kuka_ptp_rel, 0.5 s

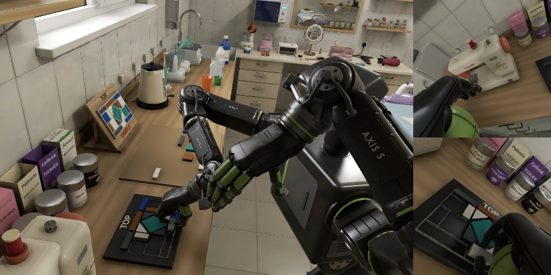R joints 102 31 -113 133 50 -91 125, 407 -110 34, 8 1 -100, 95 -31 8, 5, tips 18 32 107, 19 60 108, 7 45 63, -10 43 56, -22 42 51. L joints 144 51 -80 117 110 -105 69, 315 186 384, 0 0 -100, -100 0 0, 96, tips 15 12 123, 21 -106 124, 4 -106 125, -13 -107 122, -28 -104 102. Torso joints 389. Base. Camera 490 589 725, -21 -85 -48, -98 19 7

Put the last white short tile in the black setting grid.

R: PTP_REL {A1 -1.80, A2 1.38, A3 -0.79, A4 0.52, A5 -3.20, A6 1.45, A7 1.51}
R: GRIP(0.0)
